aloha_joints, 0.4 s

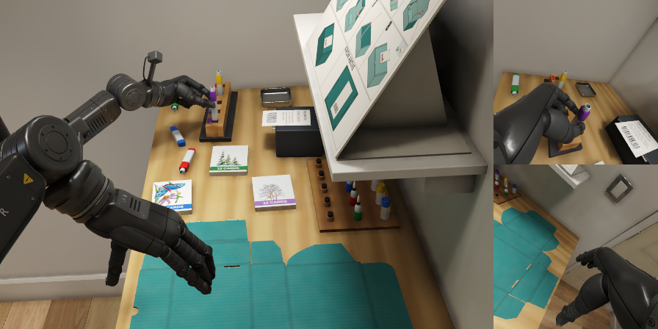R joints 89 60 -78 133 61 -87 72, 407 -200 262, 0 0 -100, 100 0 0, 96, tips 15 -12 123, 21 106 124, 4 106 125, -13 107 122, -28 104 102. L joints 1 15 40 100 11 -42 72, 445 594 102, 87 -4 -50, -6 -100 -2, 6, tips 15 -32 124, 15 -62 125, 6 -44 67, -10 -41 59, -21 -41 53. Torso joints 314. Base. Camera 527 -805 807, 0 84 -54, 100 -3 -5
[0.017, 0.268, 0.693, 1.752, 0.189, -0.733, 1.257, 0.06, 0.015, -0.032, 0.124, 0.015, -0.062, 0.125, 0.006, -0.044, 0.067, -0.010, -0.041, 0.059, -0.021, -0.041, 0.053, 1.561, 1.048, -1.362, 2.327, 1.060, -1.512, 1.259, 1.00, 0.015, -0.012, 0.123, 0.021, 0.106, 0.124, 0.004, 0.106, 0.125, -0.013, 0.107, 0.122, -0.028, 0.104, 0.102, 0.314, 0.000, 0.000, 0.000]

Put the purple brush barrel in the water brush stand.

[0.004, 0.273, 0.681, 1.734, 0.184, -0.706, 1.276, 0.00, 0.015, -0.036, 0.123, 0.016, -0.058, 0.124, 0.006, -0.044, 0.067, -0.010, -0.041, 0.059, -0.021, -0.041, 0.054, 1.565, 1.048, -1.359, 2.327, 1.066, -1.515, 1.258, 1.00, 0.015, -0.012, 0.123, 0.021, 0.106, 0.124, 0.004, 0.106, 0.125, -0.013, 0.107, 0.122, -0.028, 0.104, 0.102, 0.312, 0.000, 0.000, 0.000]
